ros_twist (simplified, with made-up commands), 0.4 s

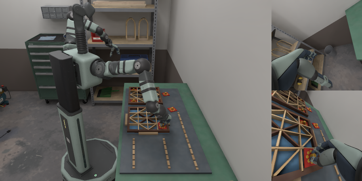R 207 -603 52, 1 15 -99, 100 0 1, 7, tips 13 29 105, 20 49 106, 5 48 105, -8 36 48. L 483 183 253, 0 0 -100, -100 0 0, 81, tips 13 10 103, 18 -89 104, 3 -89 105, -11 -90 102. Base. Camera -611 -1163 834, 62 61 -48, 70 -71 1

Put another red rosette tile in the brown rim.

right_twist: {linear: {x: -0.003, y: 0.009, z: -0.015}, angular: {x: -0.36, y: 0.00, z: 0.00}}
right_gripper: {position: 0.000}
right_thumb: {thumb_x: 0.000, thumb_y: 0.000, thumb_z: 0.000}
right_index: {index_x: 0.000, index_y: 0.000, index_z: 0.000}
right_middle: {middle_x: 0.000, middle_y: 0.000, middle_z: 0.000}
right_ring: {ring_x: 0.000, ring_y: 0.000, ring_z: 0.000}
left_twist: {linear: {x: 0.000, y: 0.000, z: 0.000}, angular: {x: 0.00, y: 0.00, z: 0.00}}
left_gripper: {position: 0.081}
left_thumb: {thumb_x: 0.000, thumb_y: 0.000, thumb_z: 0.000}
left_index: {index_x: 0.000, index_y: 0.000, index_z: 0.000}
left_middle: {middle_x: 0.000, middle_y: 0.000, middle_z: 0.000}
left_ring: {ring_x: 0.000, ring_y: 0.000, ring_z: 0.000}
cmd_vel: {linear: {x: 0.000, y: 0.000}, angular: {z: 0.000}}
